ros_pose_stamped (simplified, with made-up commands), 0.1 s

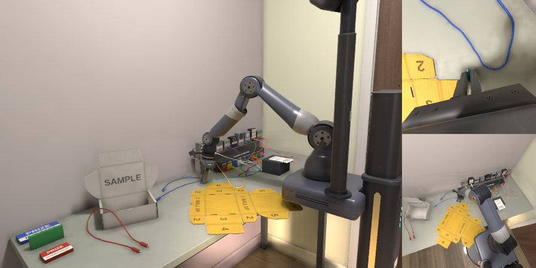R 588 187 14, 11 17 -98, 85 -53 0, 10. Base. Camera -407 1165 549, 70 -69 -20, -70 -71 -4
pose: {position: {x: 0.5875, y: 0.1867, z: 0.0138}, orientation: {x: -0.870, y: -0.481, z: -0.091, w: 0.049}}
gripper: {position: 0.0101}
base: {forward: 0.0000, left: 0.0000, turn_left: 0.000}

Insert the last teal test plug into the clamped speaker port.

pose: {position: {x: 0.5861, y: 0.1849, z: 0.0227}, orientation: {x: -0.871, y: -0.482, z: -0.089, w: 0.048}}
gripper: {position: 0.0000}
base: {forward: 0.0001, left: 0.0000, turn_left: 0.000}
